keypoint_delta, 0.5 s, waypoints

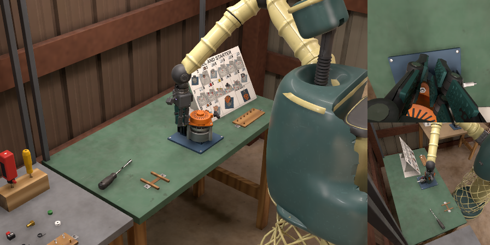R -4 1147 1989, 1 100 0, -44 0 90, 14. Base. Camera 1279, 0 50 86, 100 0 0

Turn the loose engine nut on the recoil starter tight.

R497499504500500501500499501 B500500500
